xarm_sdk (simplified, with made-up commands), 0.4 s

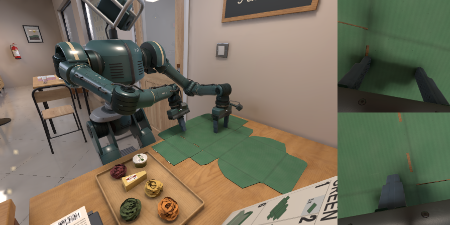R 344 149 829, 33 7 -94, -13 -98 -12, 0. L 473 308 815, 6 -1 -100, -13 -99 0, 80. Base. Camera 798 -419 1235, -64 65 -40, 72 69 -2
right.set_servo_cartesian([344.4, 149.1, 828.9, -172.8, -18.4, -9.7])
right.set_gripper_position(0)
left.set_servo_cartesian([473.3, 307.9, 815.3, -179.9, -3.4, -7.3])
left.set_gripper_position(616)
base.move(0.0, 0.0, 0.0)

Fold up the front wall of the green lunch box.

right.set_servo_cartesian([258.9, 170.2, 838.2, -173.0, -18.8, -10.2])
right.set_gripper_position(3)
left.set_servo_cartesian([468.3, 309.1, 801.4, -179.8, -2.2, -7.3])
left.set_gripper_position(618)
base.move(0.2, -0.1, 0.0)
